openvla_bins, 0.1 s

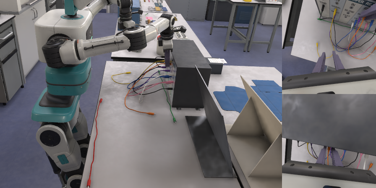R 144 -171 1475, 8 70 71, 1 71 -71, 21. L -69 -263 1540, 7 84 54, 45 46 -76, 30. Base. Camera 1593, 5 -87 -48

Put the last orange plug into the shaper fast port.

123 121 119 127 129 128 51 128 128 128 128 128 128 60 128 128 128
